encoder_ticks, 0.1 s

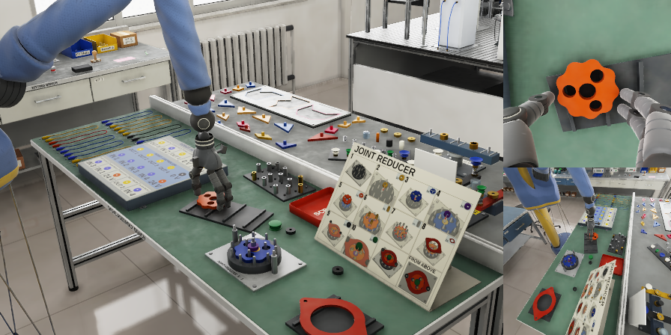R joints -22 128 -38 122 -20 5 -122, 391 -700 38, 0 0 -100, -48 -88 0, 114, tips 0 -69 177, 15 67 178, -15 67 178. Torso joints 693. Base. Camera -1157 -1422 905, 85 32 -41, 32 -94 -6
1803,3507,1610,3434,1818,2105,659,114,0,-69,177,15,67,178,-15,67,178,693,0,0,2048

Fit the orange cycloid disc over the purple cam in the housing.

1796,3499,1615,3433,1817,2096,658,102,0,-62,177,15,63,178,-15,64,178,693,0,0,2048
